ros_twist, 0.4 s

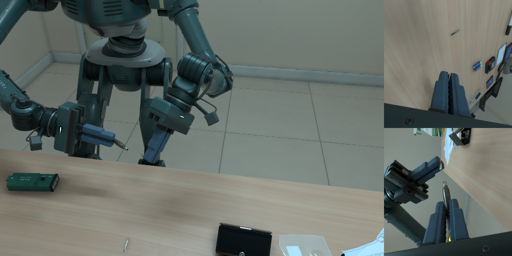R 524 171 127, 5 98 -19, 28 -19 -94, 7. L 574 286 133, 57 -37 -74, 65 -35 67, 3. Camera 1139 472 631, -80 -14 -58, -17 99 0

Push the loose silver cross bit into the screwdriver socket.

right_twist: {linear: {x: 0.000, y: 0.000, z: 0.000}, angular: {x: 0.00, y: 0.00, z: 0.00}}
right_gripper: {position: 0.001}
left_twist: {linear: {x: -0.028, y: -0.072, z: -0.008}, angular: {x: -0.01, y: -0.07, z: -0.12}}
left_gripper: {position: 0.000}
